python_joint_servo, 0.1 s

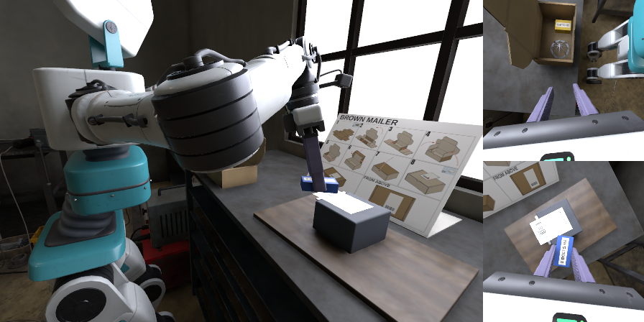R joints 99 75 -80 111 84 -103 72, 438 -420 147, 21 -17 -96, -62 -78 0, 38. L joints 96 67 -75 106 112 -97 -35, 414 266 161, 0 -31 -95, -98 -18 6, 50. Torso joints 342. Base. Camera 68 -731 324, 48 83 -28, 87 -49 1
right.servo_j([1.730, 1.311, -1.389, 1.940, 1.467, -1.798, 1.260])
right.gripper.move(0.038)
left.servo_j([1.675, 1.165, -1.307, 1.857, 1.957, -1.688, -0.608])
left.gripper.move(0.050)
torso.move(0.342)
base.move(0.000, 0.000, 0.000)

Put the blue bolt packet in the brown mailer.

right.servo_j([1.715, 1.237, -1.366, 2.032, 1.507, -1.800, 1.311])
right.gripper.move(0.036)
left.servo_j([1.675, 1.166, -1.307, 1.857, 1.957, -1.687, -0.609])
